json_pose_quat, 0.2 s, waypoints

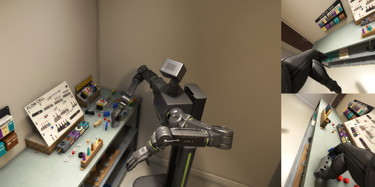R 366 -275 46, 0 0 -100, 87 48 0, 31, tips 12 9 105, 13 69 105, 6 36 63, -8 34 56, -18 33 50. L 362 466 351, 0 0 -100, -100 0 0, 81, tips 13 10 103, 18 -89 104, 3 -90 105, -11 -90 102, -24 -88 86. Base. Camera 589 1232 1193, -22 -84 -49, -97 21 8
{"right": {"position": [0.366, -0.275, 0.046], "rotation": [0.001, -0.507, -0.862, 0.000], "gripper": 0.031, "thumb": [0.012, 0.009, 0.105], "index": [0.013, 0.069, 0.105], "middle": [0.006, 0.036, 0.063], "ring": [-0.008, 0.034, 0.056], "little": [-0.018, 0.033, 0.050]}, "left": {"position": [0.362, 0.466, 0.351], "rotation": [0.001, 0.707, -0.707, -0.001], "gripper": 0.081, "thumb": [0.013, 0.010, 0.103], "index": [0.018, -0.089, 0.104], "middle": [0.003, -0.090, 0.105], "ring": [-0.011, -0.090, 0.102], "little": [-0.024, -0.088, 0.086]}, "base": [0.000, 0.000, 0.000]}

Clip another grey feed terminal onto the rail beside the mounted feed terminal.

{"right": {"position": [0.366, -0.275, 0.044], "rotation": [0.001, -0.508, -0.861, 0.000], "gripper": 0.026, "thumb": [0.012, 0.012, 0.105], "index": [0.013, 0.064, 0.105], "middle": [0.006, 0.037, 0.062], "ring": [-0.009, 0.034, 0.055]}, "left": {"position": [0.362, 0.466, 0.350]}}
